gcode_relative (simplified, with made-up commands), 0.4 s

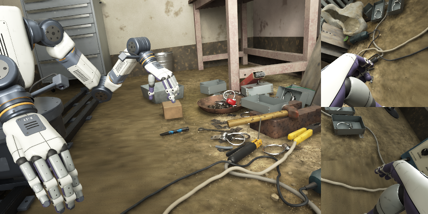R 618 -55 223, 0 0 -100, 100 0 0, 96, tips 15 -12 123, 21 106 124, 4 106 125, -13 107 122, -28 104 102. L 421 440 233, 0 0 -100, -100 0 0, 85, tips 15 12 123, 18 -105 124, 4 -71 117, -12 -76 120, -27 -90 108. Base. Camera 1031 -187 460, -68 68 -28, 73 67 -12

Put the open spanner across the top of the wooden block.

T2 G91 G1 X0.0 Y0.0 Z0.0 A0.0 B0.0 C0.0 S71.5
T2 M100 (index) -0.9 0.0 -0.2
T2 M100 (middle) 0.9 7.8 -20.9
T2 M100 (ring) 0.5 11.7 -33.2
T2 M100 (little) 2.8 25.8 -40.7
